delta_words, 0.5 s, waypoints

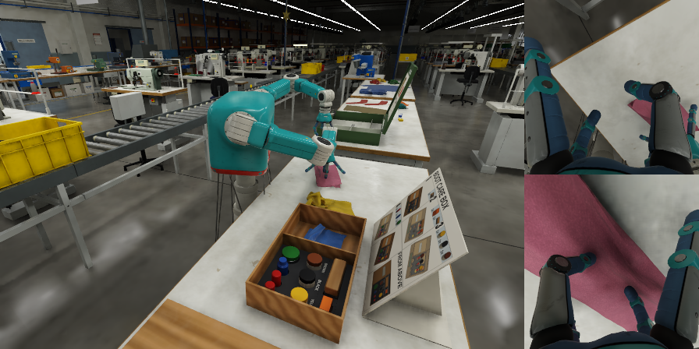R 323 603 1264, 0 100 1, 11 -1 99, 56, tips 0 -35 123, 96 0 109, 0 34 123, -95 0 110. L 349 466 1510, 1 100 1, 99 -1 -11, 48, tips 0 31 123, 94 0 111, 0 -31 123, -97 0 108. Base. Camera 616, 0 43 90, 100 1 0

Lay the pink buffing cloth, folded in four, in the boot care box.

R down 1 tipaway 0 close 12t500507500i500500500m500494500r497500497 L right 0 tipaway 0 open 1t500499500i503500497m500500500r500500500 B500500500
